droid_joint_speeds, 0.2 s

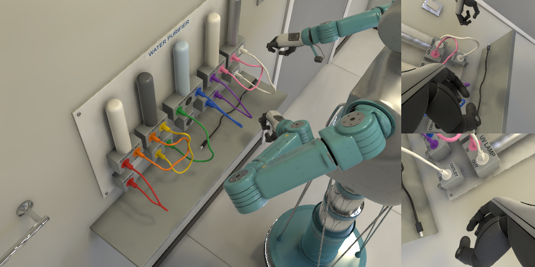R joints 36 56 -64 112 6 -39 43, 488 -224 1042, 41 -7 -91, 79 52 32, 5, tips 18 32 106, 18 61 107, 7 43 74. L joints 54 51 -105 140 -11 -74 61, 321 128 1046, 36 13 -92, -74 65 -20, 5, tips 17 -32 106, 18 -62 108, 6 -43 74. Torso joints 502. Base. Camera -45 963 2273, 35 -47 -81, -80 -60 0

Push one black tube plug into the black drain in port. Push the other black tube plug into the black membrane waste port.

[-0.34, -0.31, 0.16, -0.11, -0.56, -0.36, 0.40, 0.95, 0.000, 0.000, 0.000, 0.000, 0.000, 0.000, 0.000, 0.000, 0.000, -0.48, 0.12, -0.13, -0.40, -0.82, -0.15, 0.79, 0.94, 0.000, 0.000, 0.000, 0.000, 0.000, 0.000, 0.000, 0.000, 0.000, 0.009, 0.000, 0.000, 0.00]
